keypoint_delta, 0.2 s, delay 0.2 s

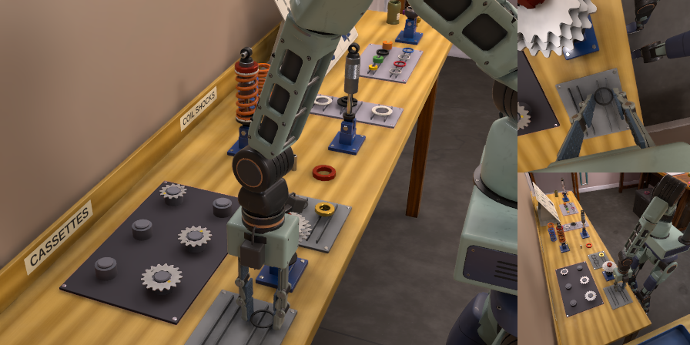R 3 779 837, 0 100 1, 92 1 -39, 41. Base. Camera 806, 0 53 85, 100 0 0

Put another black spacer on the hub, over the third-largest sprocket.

R500494500504500498495500502 B500500500
